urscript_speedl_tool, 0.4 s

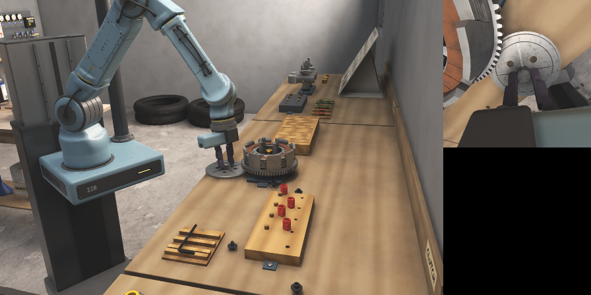R -1 433 1045, 9 98 -15, -85 0 -53, 21. Base. Camera 460, -2 35 94, 100 5 0

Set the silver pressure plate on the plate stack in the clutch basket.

speedl(in_tool([-0.038, 0.050, -0.076, 0.00, 0.00, -0.01]), a=5)
rq_move(215)
set_base([0.000, 0.000, 0.000])
